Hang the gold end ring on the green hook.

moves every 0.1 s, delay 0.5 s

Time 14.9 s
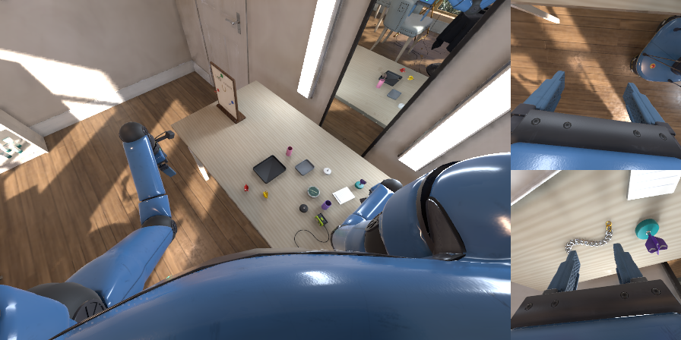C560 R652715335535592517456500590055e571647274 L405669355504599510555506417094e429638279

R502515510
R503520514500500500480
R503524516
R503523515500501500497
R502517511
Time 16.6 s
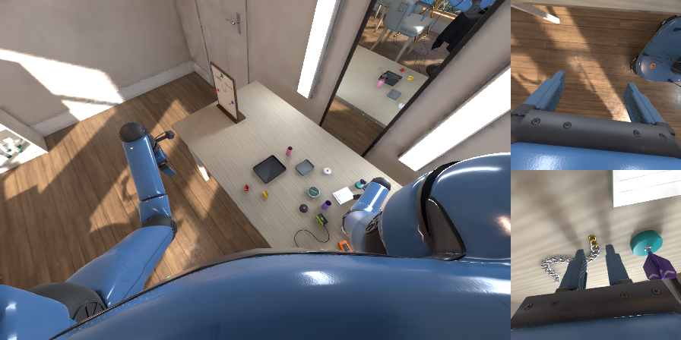C560 R654730345535592517457500590032e581641285 L405669355504599510555506417094e429638279

R500503500
R500504500
R500500500
hold
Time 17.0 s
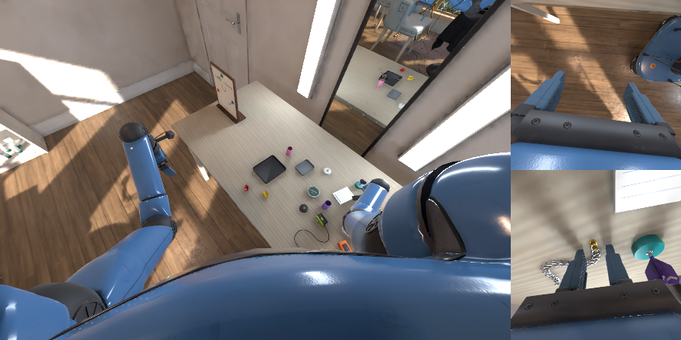C560 R654732344535592517457500590032e581641285 L405669355504599510555506417094e429638279

hold
hold
hold
hold
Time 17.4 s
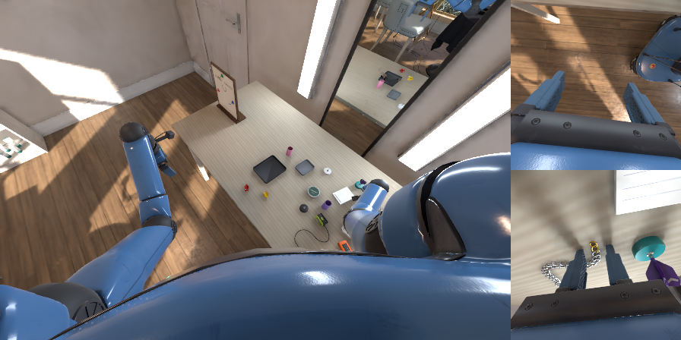C560 R654732344535592517457500590032e582641286 L406669355504599510555506417094e430638279

R500500500500499500468
hold
R500500500500500500500
hold
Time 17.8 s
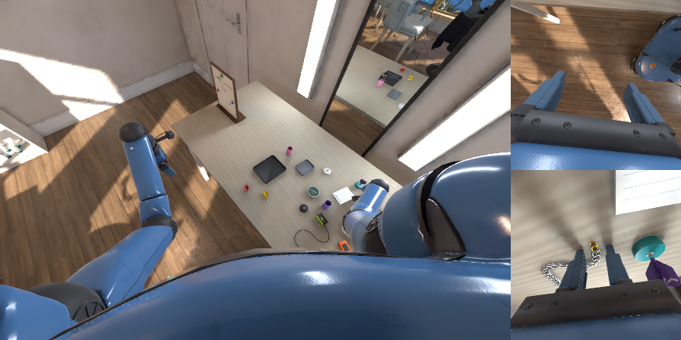C560 R654732344535592517457500590032e581641286 L405669355504599510555506417094e429638279

R500500500
hold
R501497500
R502492501
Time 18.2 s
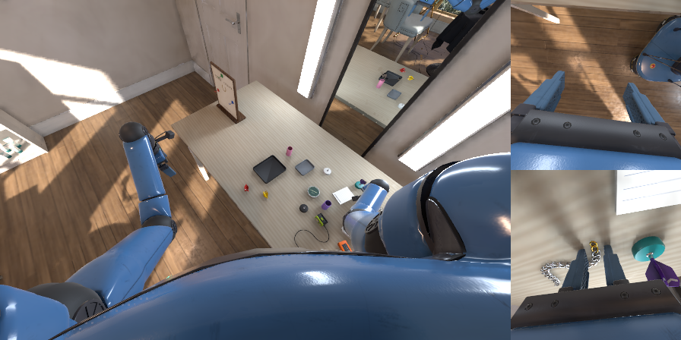C560 R654732344535592517456500590012e581641285 L405669355504599510555506417094e429638279

R503484501
R505476502
R505475502
R504481502
R503488501
